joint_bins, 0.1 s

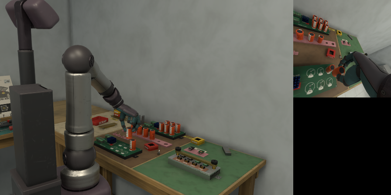R joints -82 -4 -39 118 -44 59 93, 392 160 130, 0 1 -100, 88 -47 0, 21, tips 15 27 124, 24 63 125, 5 63 125, -10 43 56, -22 42 51. Torso joints 526. Base. Camera -333 -884 574, 60 77 -22, 79 -62 2

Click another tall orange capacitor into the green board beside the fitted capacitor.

129 131 129 133 127 122 133 17 128 128 128 128 128 128 128 128 128 128 128 128 128 128 128 128 128 128 128
